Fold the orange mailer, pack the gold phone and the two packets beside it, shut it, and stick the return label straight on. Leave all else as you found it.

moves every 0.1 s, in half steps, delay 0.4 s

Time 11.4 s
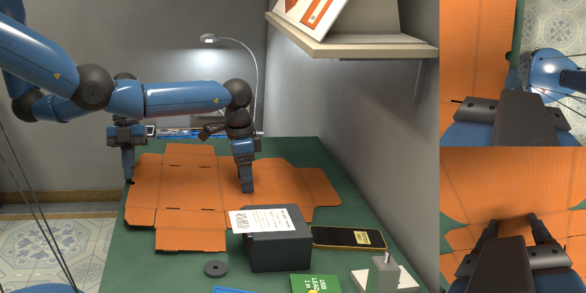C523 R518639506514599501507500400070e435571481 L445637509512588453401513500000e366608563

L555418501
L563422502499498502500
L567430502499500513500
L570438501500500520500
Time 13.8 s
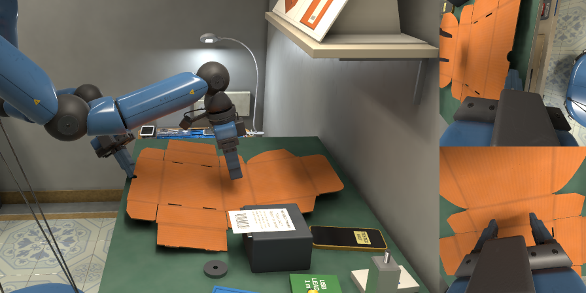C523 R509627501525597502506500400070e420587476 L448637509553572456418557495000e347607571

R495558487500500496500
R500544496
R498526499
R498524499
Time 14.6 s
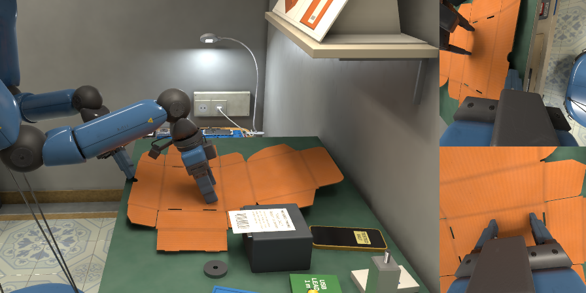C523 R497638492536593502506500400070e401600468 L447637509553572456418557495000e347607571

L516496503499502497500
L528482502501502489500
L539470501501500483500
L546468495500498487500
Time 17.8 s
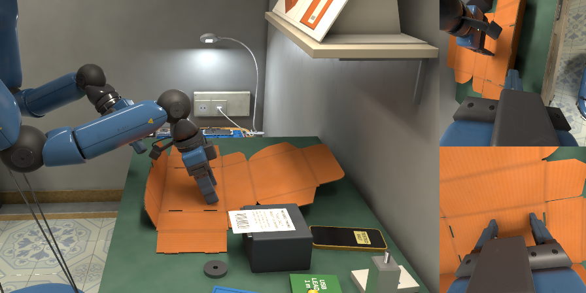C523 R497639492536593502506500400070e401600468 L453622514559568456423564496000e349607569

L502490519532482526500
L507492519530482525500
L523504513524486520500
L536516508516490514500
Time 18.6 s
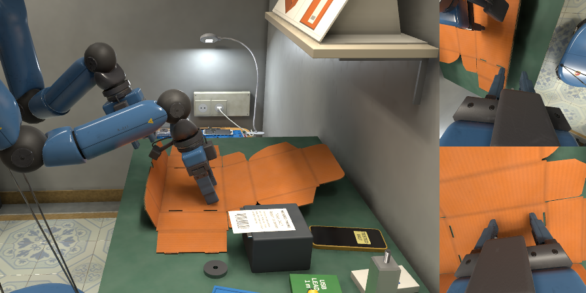C523 R497639492536593502506500400070e401600468 L455619520540592497408540498034e373606557

L512528499
L504510500
hold
L503500499502500501500
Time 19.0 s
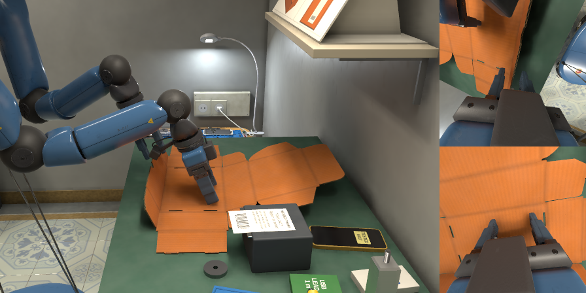C523 R497639492536593502506500400070e401600468 L461627521537593501407537497034e376606556

hold
L503500499500500500500
L502500501500500500466
hold
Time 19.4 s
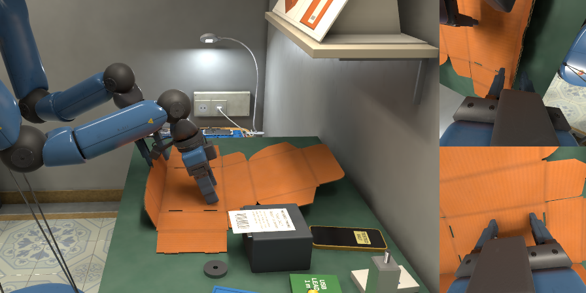C523 R497639492536593502506500400070e401600468 L463631521537593501407537497034e375606556

hold
L501502498
hold
hold
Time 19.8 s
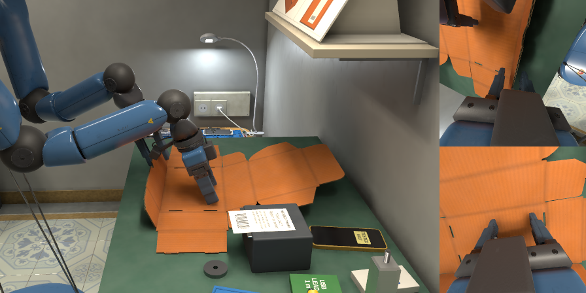C523 R497639492536593502506500400070e401600468 L463631521537593501407537497034e376606556

hold
hold
R496516498
R494498499
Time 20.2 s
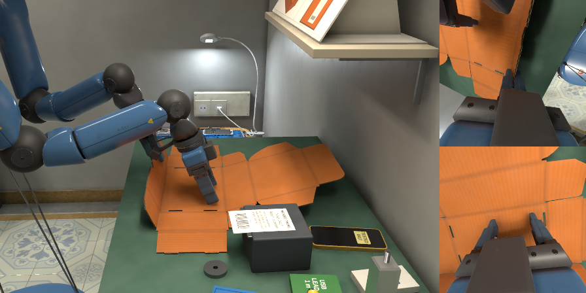C523 R497639492536593502506500400070e401600468 L462631521537593501407537497006e376606556

R489478504 L503500503
R481472527503500495500 L497500525
R468484549501500487500 L489500548500498500500
R461494561500498485500 L485500557500496500500
R460494563500498485500 L486500560
R461496561500500485500 L487502558500496500500
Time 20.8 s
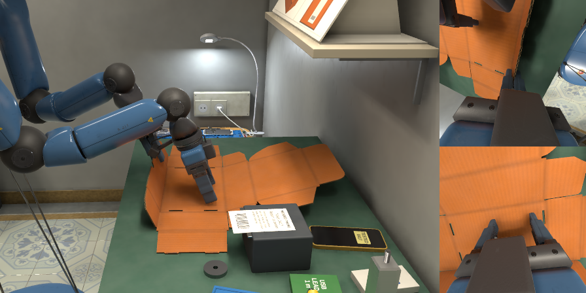C523 R496637492535594502506500400070e401600468 L463631521537593501407537497006e376606556

R463498560502500486500 L487502556
R464496558503500484500 L487500556500498500500
R466498555500500485500 L487500551500498500500
R477512536500498491500 L492500532
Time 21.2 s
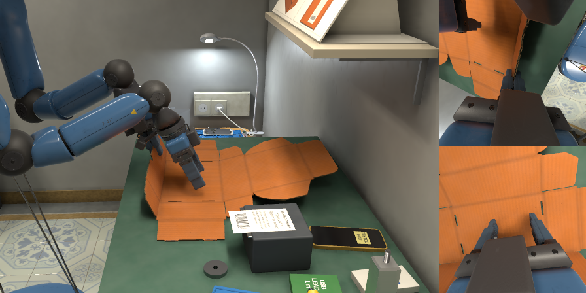C523 R488634505545589503507500400070e392603470 L460631533537593502407537496006e370607560

R492526512 L498500510500498500500
R500534500
R502534496
R499524497
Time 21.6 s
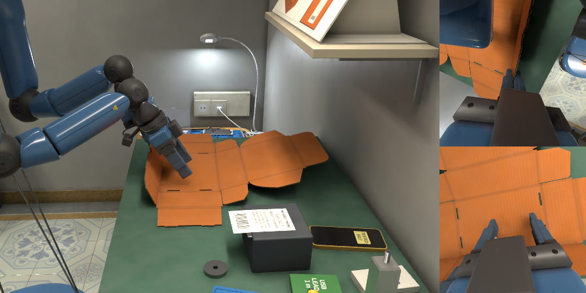C523 R480634517555583503506500400070e385605471 L457631545537593502407537494006e365608563

hold
hold
L501498498500500500540
L500496500500500500540
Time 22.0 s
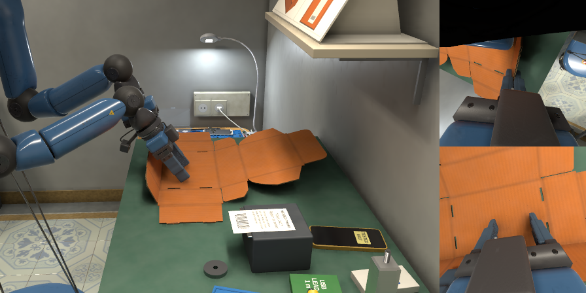C523 R479638519557582504507500400070e383605470 L457631547537593503407537493006e364608564

L500496500499500502540
L503498499499500502540
L504500500500500500531
L502500501
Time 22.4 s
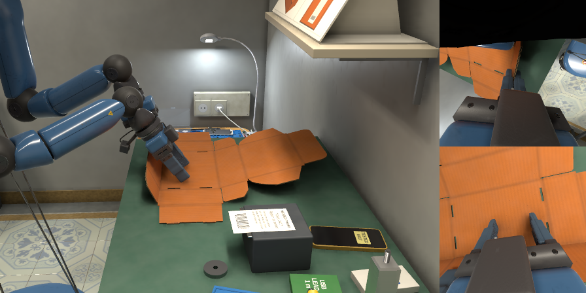C523 R479638519558582504507500400070e383605470 L457631547537593503408537493006e364608564

hold
L500494500
L489468499500500496500
L481444502496496494500
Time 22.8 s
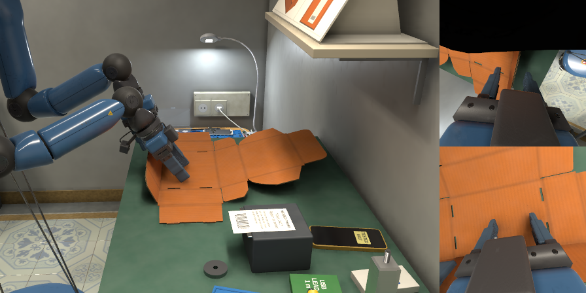C523 R479638519558582504507500400070e383605470 L457630546537593503407537493058e364608564

L491452516472472504500
L507470528443446518500
L517478534433436522500
L518478537432434524500
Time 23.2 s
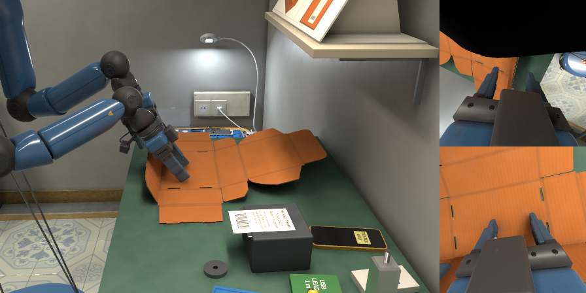C523 R479638519558582504507500400070e383605470 L455627546539592503408539493060e363608564

L519478535432436524500
L527478537430436523500
L550482545432436524500
L575486552435438521500
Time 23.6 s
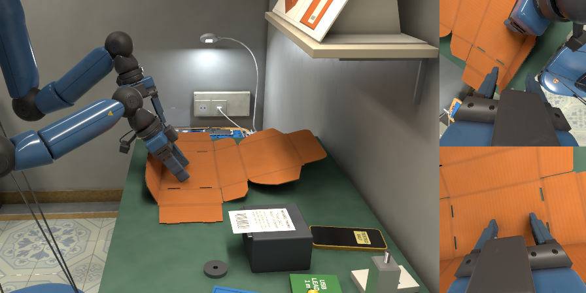C523 R479638519558582504507500400070e383605470 L455618551533593482415521452060e369607565

L595490557441444519500
L606494558446450517500
L611496556451452515500
L612500549454456514500
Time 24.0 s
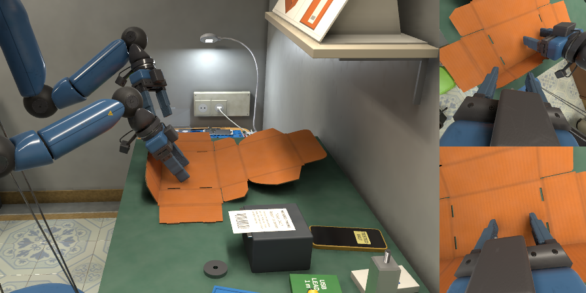C523 R479638519558582504507500400070e383605470 L461613560534581452449472418060e375606570

L616508536459464508500
L619518520466472502500
L620526507473480496500
L618530497479486493500
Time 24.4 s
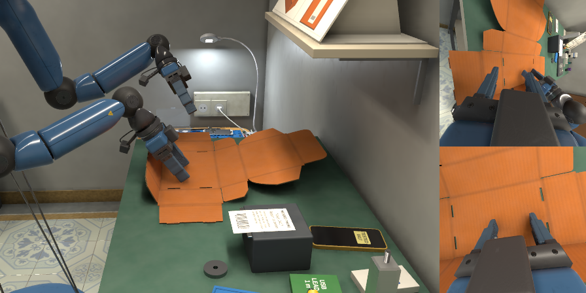C523 R479638519558582504507500400070e383605470 L483611573547562437488433426060e388602578

L600528493484490492500
L579524492489492495500
L570522492491494496500
L553518494494496495500
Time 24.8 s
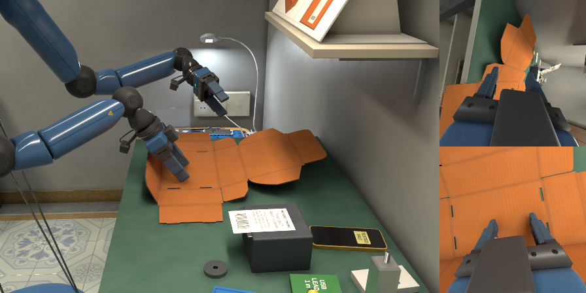C523 R479638519558582504507500400070e383605470 L508614579559544433505415448060e401595585

L527512495
L509508495
hold
L503504497500500500500
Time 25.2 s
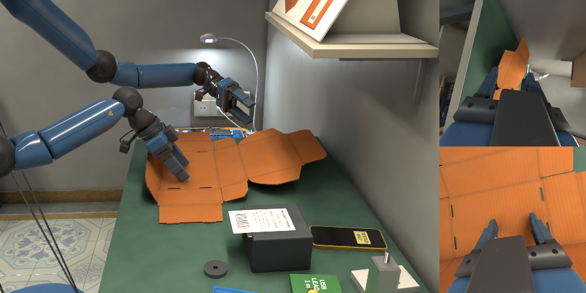C523 R479638519558582504507500400070e383605470 L527619578565534432504409459060e416584588

hold
L503502499
hold
hold
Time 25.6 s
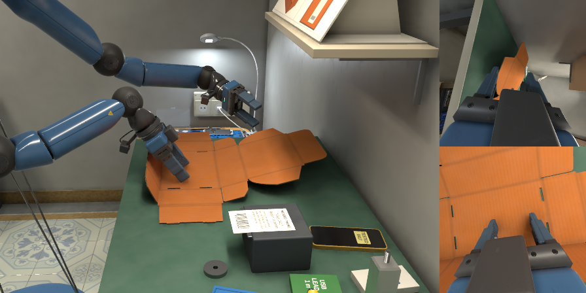C523 R479638519558582504507500400070e383605470 L530620578567532433503409459060e419580589

hold
hold
L502506501
hold
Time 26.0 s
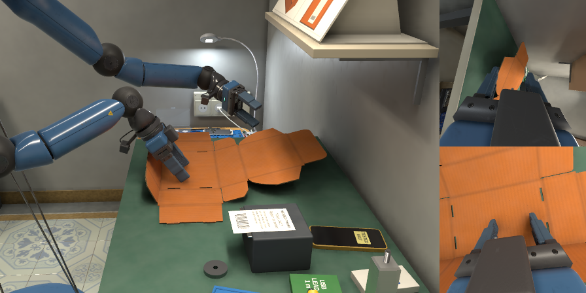C523 R479638519558582504507500400070e383605470 L530620578567532433503409460060e419581589

hold
L504502500
hold
L503508499
L503534495
L502556486
L504542471
L506518459
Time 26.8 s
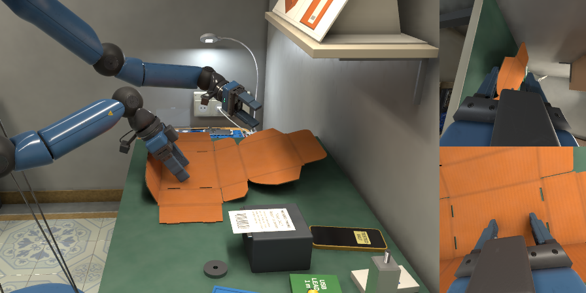C523 R479638519558582504507500400070e383605470 L530620578567532433503409460060e419580589

L507512446
L506516439
L507512433
L504500438503502499500
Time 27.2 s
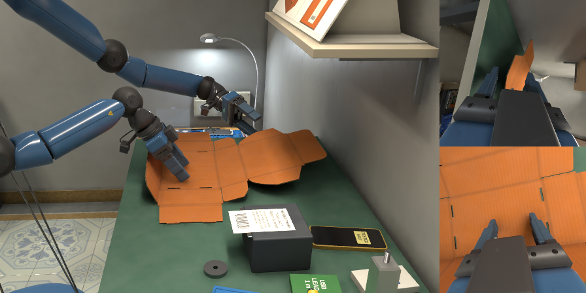C523 R479638519558582504507500400070e383605470 L530628574567532432503408460060e422578588

L487462461509516491500
L462432482516534481500
R498524499500500504500 L442438493528548467500
L429460496538558456500
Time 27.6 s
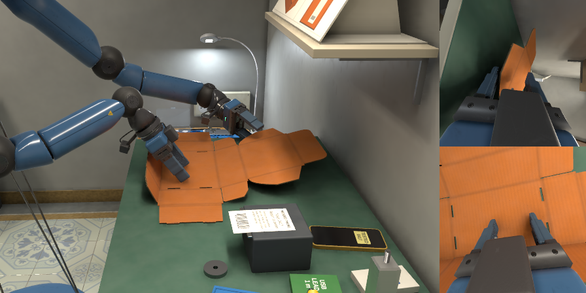C523 R479638519558582504507500400070e383605470 L531630561567532433503409460060e420582581

L422478497541568449500
R499524497 L418488502542574442500
L416494505537574438500
L418498506531572437500
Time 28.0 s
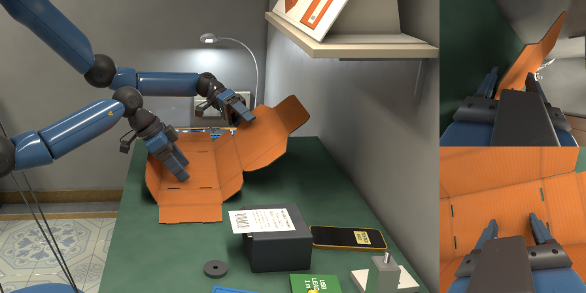C523 R479638519558582504507500400070e383605470 L523619555555533423479416450060e415587580

L422506510526568439500
L425514514520562443500
L431520512515556448500
L439526509510550454500
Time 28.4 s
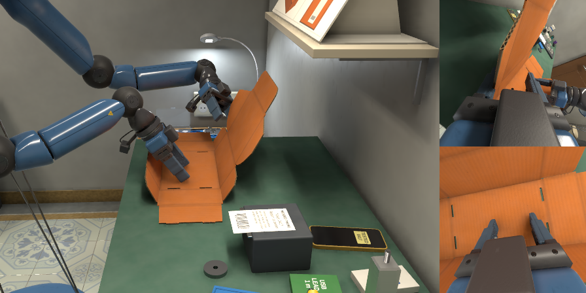C523 R479638519558582504507500400070e383605470 L505616555527540413423454455060e413588582

L444534507509542462500
L449538505509532467500
L457540502509522476500
L469534501507514485500
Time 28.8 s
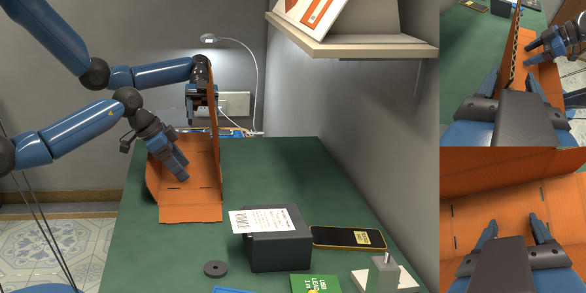C523 R479638519558582504507500400070e383605470 L488618557505548412400500495060e410590582

L496508500500504500500
L522484499495492515500
L543470498493482525500
L555468495491472533500
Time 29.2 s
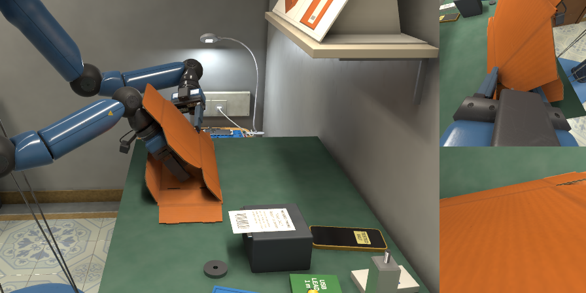C523 R479638519558582504507500400070e383605470 L476625558497554416406526520061e403595581

L562470494492462541500
L565476493490456546500
L570482491487448551500
L578488490482440558500
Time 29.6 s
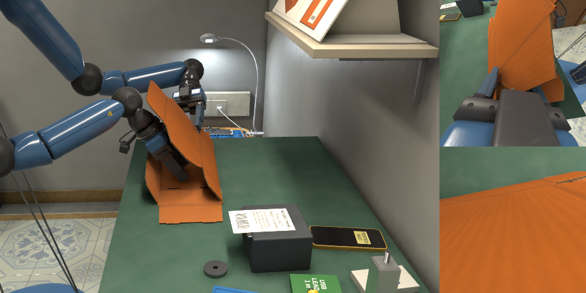C523 R479638519558581504508500400070e383605470 L479622558497551414403520515060e406593582

L588496490476434562500
L586504500475436559500
L547492533483458536500
L500474566494484513500
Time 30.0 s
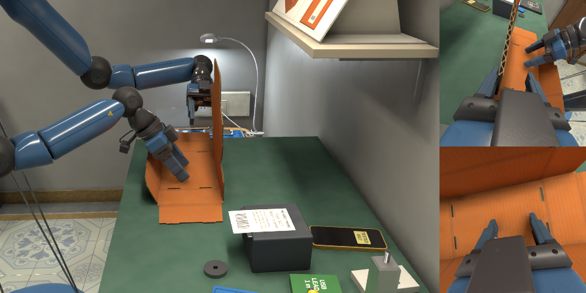C523 R479638519558582504508500400070e383605470 L493617556509546412403486482060e412589583

L478466582
L477468578
L488482545
L499496513
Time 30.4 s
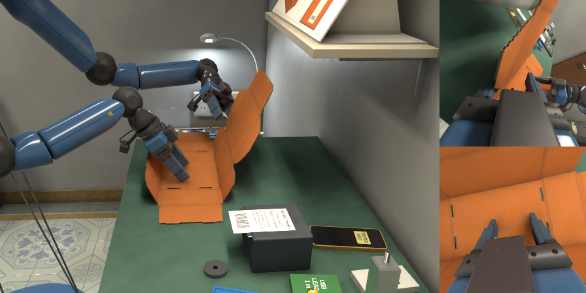C523 R479638519558582504508500400070e383605470 L507615558529540413430447452060e415586584

hold
hold
hold
L525524514502488519460
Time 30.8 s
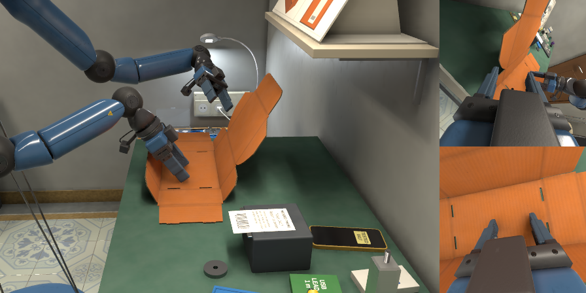C523 R479638519558582504508500400070e383605470 L503608573530539413431446451060e413586590

L543544526507476538460
L547554528507472547460
L542558519507470547460
L528562502509470548461
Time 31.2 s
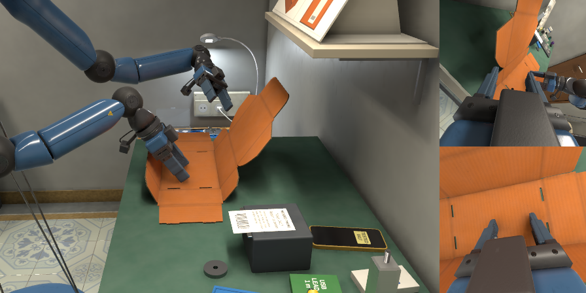C523 R479638519558582504508500400070e383605470 L502608573530539413431446451060e413586590

L513566482510470546500
L504568471509472544500
L497564468508474541500
L479540475504484524500
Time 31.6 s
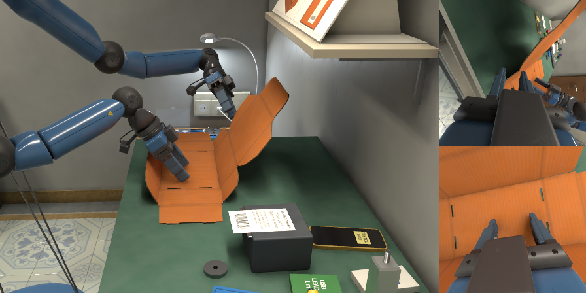C523 R479638519558582504508500400070e383605470 L511619578532553421463431438024e420578592

L460516486
L453496498499500502500
L448490498
L449484487
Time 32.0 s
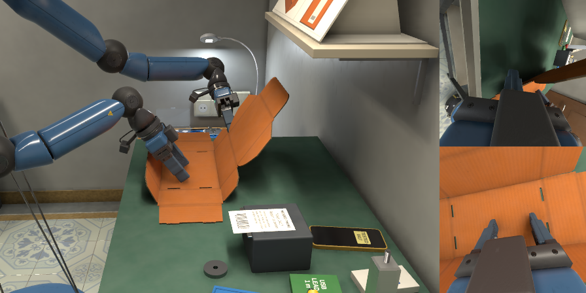C523 R479638519558582504508500400070e383605470 L512633572526568432501429430000e423578587

L451472477
L458474458
L470480442
L487490437
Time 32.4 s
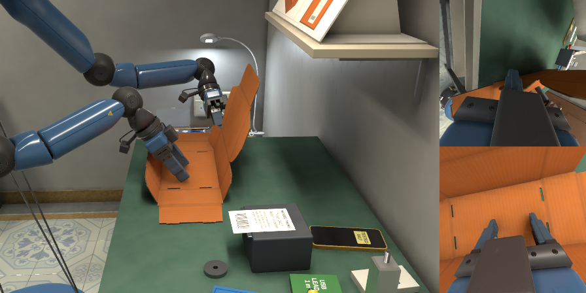C523 R479638519558582504508500400070e383605470 L502632571526569433506429430000e412588584

L502500437
L513510444
L518518451
L527522462
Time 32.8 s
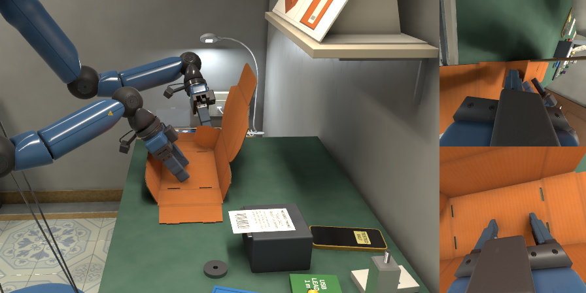C523 R479638519558582504508500400070e383605470 L493627562526569433505429429000e402596578

L530522472
L528518482
L525516489
L520512494
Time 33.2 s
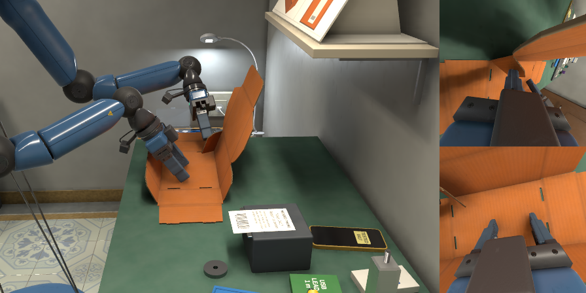C523 R479638519558582504508500400070e383605470 L494628550526569432505429430000e401597574

L512508499
L487492509
L460478524
L440470540503496497500
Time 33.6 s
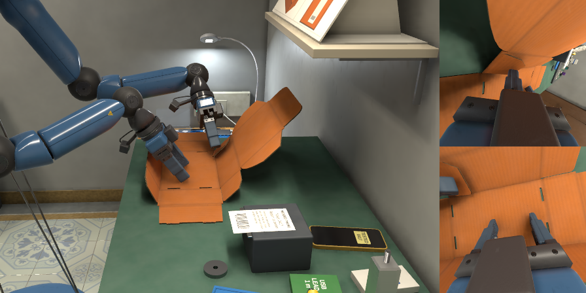C523 R479638519558582504508500400070e383605470 L499632545526569432505429430000e406594573

L431468554507494494500
L426468569507494494500
L426470580507494494500
L422478583507494494500
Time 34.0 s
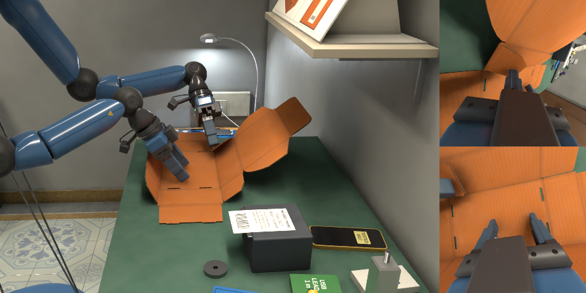C523 R479638519558582504508500400070e383605470 L496630547526569432505429430000e403596573

L417490579507494494500
L405506567507494494500
L396520549507494494500
L393536517
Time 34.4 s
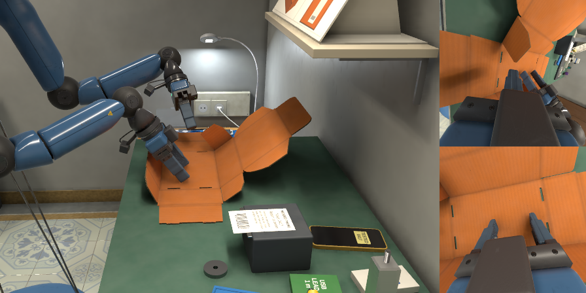C523 R479638519558582504508500400070e383605470 L479622562533571438505433426000e388603575

L401548485
L443550456
L490546440
L527530455
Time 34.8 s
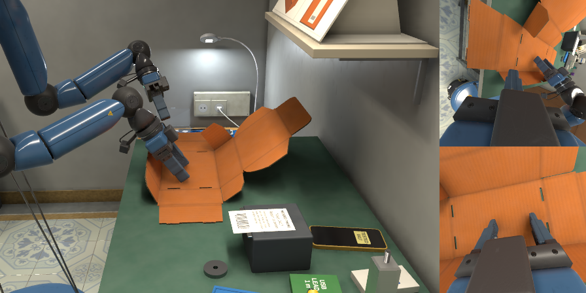C523 R479638519558582504508500400070e383605470 L458622577540572443506437423000e370607572

L548514482
L556496504
L557484511
L561478502
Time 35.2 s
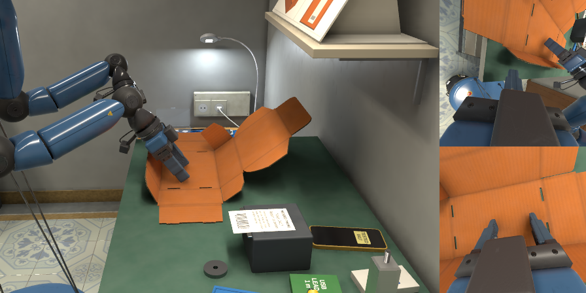C523 R479638519558581504508500400070e383605470 L445632568540572444505437423000e355608563

L565478484
L558482465
L546488453
L530494450
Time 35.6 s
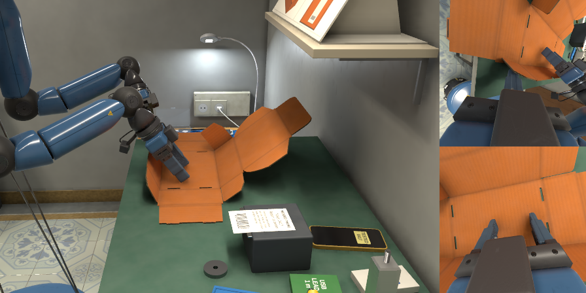C523 R479638519558582504508500400070e383605470 L456632567540573444506437423000e363608567

L515500452
L505506452498502504500
L497512448498506508500
L484516453500508509500
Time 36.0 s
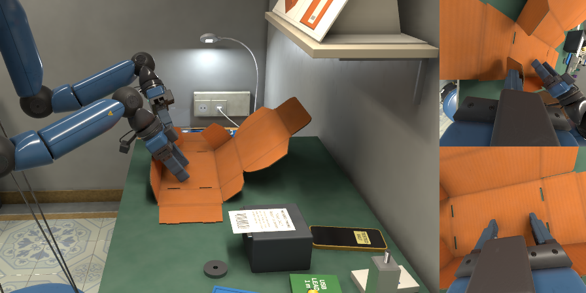C523 R479638519558582504508500400070e383605470 L467628560539573444506437422000e372607569

L474518461498506508500
L473516472499504506500
L480512482500504504500
L486508491
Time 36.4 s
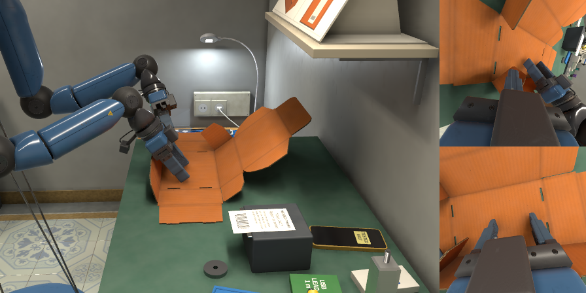C523 R479638519558582504508500400070e383605470 L468628549536574443506437423000e372607568

L494504499
L521496516499498497500
L546486530501494494500
L537490524500496496500
